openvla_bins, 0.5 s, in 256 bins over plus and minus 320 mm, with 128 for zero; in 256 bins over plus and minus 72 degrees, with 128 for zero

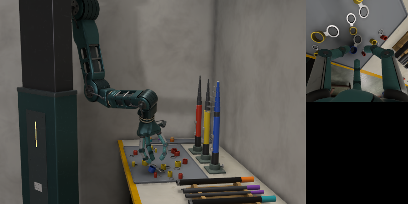R 5 221 1544, 20 98 2, 26 -3 -97, 41, tips 0 -29 152, 25 14 152, -25 15 152. Base. Camera 548, 1 -99 -17

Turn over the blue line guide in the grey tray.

120 126 126 179 205 117 72 128 128 128 128 128 128 128 128 128 128 128 128
